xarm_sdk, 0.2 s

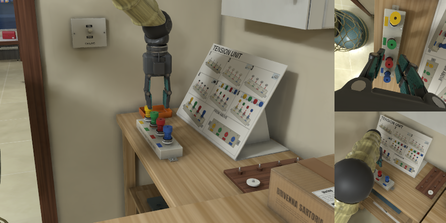R 617 234 94, 0 0 -100, 98 21 0, 39. Camera 700 -866 443, -5 94 -33, 100 5 0
arm.set_servo_cartesian([617.0, 233.6, 94.2, 179.8, 0.2, 102.3])
arm.set_gripper_position(296)

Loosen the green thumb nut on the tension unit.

arm.set_servo_cartesian([606.3, 259.4, 84.8, 179.8, -0.1, 109.3])
